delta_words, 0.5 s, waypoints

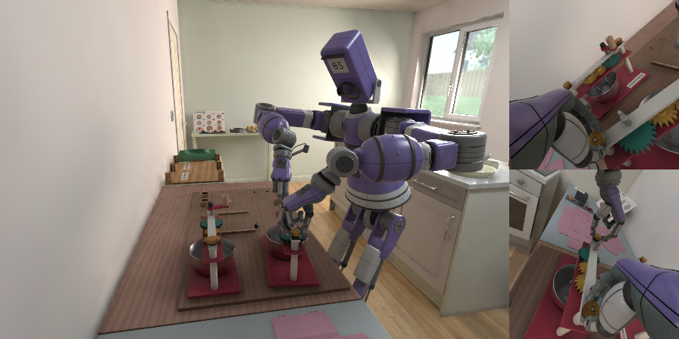R 102 364 906, 0 100 1, -22 1 -98, 18, tips 13 30 124, 24 64 126, 6 63 125, -10 41 57. L 112 364 676, 1 100 0, 100 -1 -1, 18, tips 16 -31 124, 24 -63 125, 6 -64 126, -10 -41 57. Base. Camera 542, 0 28 96, 100 0 0

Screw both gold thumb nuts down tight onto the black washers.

R right 2 cw 55 close 15t503515496i498490497m500493498r500500500 L left 1 near 1 cw 55 close 14t499485495i499506498m500509496r500497498 B500500500
